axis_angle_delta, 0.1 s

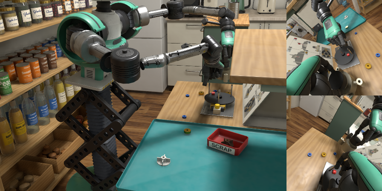R 515 -30 101, -10 2 -100, 6 100 2, 15, tips 18 26 107, 18 68 108, 7 43 74, -10 40 66, -21 39 60. L 567 146 150, 0 0 -100, -27 96 0, 27, tips 15 -17 124, 14 -74 125, 6 -45 63, -10 -43 56, -22 -42 51. Base. Camera 685 -1207 558, -33 86 -39, 94 34 -5

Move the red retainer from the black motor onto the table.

right position: 1.9 3.1 -0.7; rotation: 0.04 0.82 0.57 7.1; gripper: 1.5; thumb: 0.0 0.0 0.0; index: 0.0 0.0 0.0; middle: 0.0 0.0 -0.1; ring: 0.0 0.0 0.0; little: -0.1 0.0 -0.1
left position: 0.0 0.0 0.0; gripper: 1.2; thumb: 0.2 -2.5 -0.6; index: 0.3 2.4 -0.6; middle: 0.0 0.0 0.0; ring: 0.0 0.0 0.0; little: 0.1 0.0 0.0
base: 0.0 0.0 0.0
